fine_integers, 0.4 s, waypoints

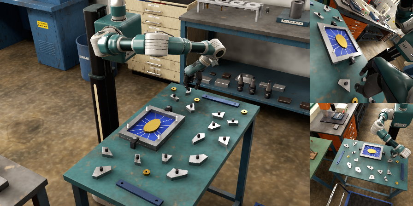R 472 -30 130, -2 2 -100, -87 -49 1, 14, tips 15 27 124, 15 67 125, 6 44 74, -10 40 66, -21 39 60. Base. Camera 1051 -1426 993, -42 74 -53, 88 48 -3
47159,-2998,13048,-27107,15779,348,1353,1524,2673,12422,1511,6679,12510,626,4372,7426,-964,4038,6630,-2132,3945,5975,0,0,0

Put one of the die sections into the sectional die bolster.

47110,-2928,11191,-27111,15782,344,1363,1532,2657,12424,1489,6720,12514,620,4364,7426,-966,4041,6635,-2115,3944,5984,-11,-10,1
